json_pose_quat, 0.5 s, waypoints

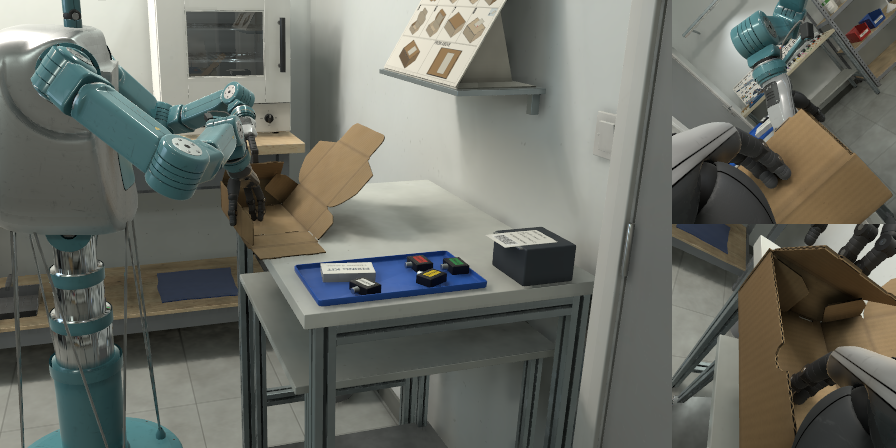R 391 -109 945, -3 -18 -98, 58 80 -17, 90, tips 16 -4 124, 21 102 125, 4 101 125. L 419 86 1017, 3 -28 -96, -10 95 -29, 72, tips 15 -2 125, 21 -87 126, 4 -91 125. Base. Camera 226 -1705 1442, 22 93 -30, 97 -23 1
{"right": {"position": [0.391, -0.109, 0.945], "rotation": [0.016, 0.304, 0.948, -0.092], "gripper": 0.090, "thumb": [0.016, -0.004, 0.124], "index": [0.021, 0.102, 0.125], "middle": [0.004, 0.101, 0.125]}, "left": {"position": [0.419, 0.086, 1.017], "rotation": [0.008, -0.051, 0.988, -0.144], "gripper": 0.072, "thumb": [0.015, -0.002, 0.125], "index": [0.021, -0.087, 0.126], "middle": [0.004, -0.091, 0.125]}, "base": [0.000, 0.000, 0.000]}

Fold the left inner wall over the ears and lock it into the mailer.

{"right": {"position": [0.389, -0.112, 0.936], "rotation": [0.004, 0.301, 0.947, -0.109], "gripper": 0.092, "thumb": [0.014, -0.003, 0.124], "middle": [0.005, 0.106, 0.126]}, "left": {"position": [0.424, 0.052, 1.012], "rotation": [0.005, -0.054, 0.995, -0.079], "gripper": 0.077, "index": [0.020, -0.095, 0.125], "middle": [0.005, -0.095, 0.126]}}
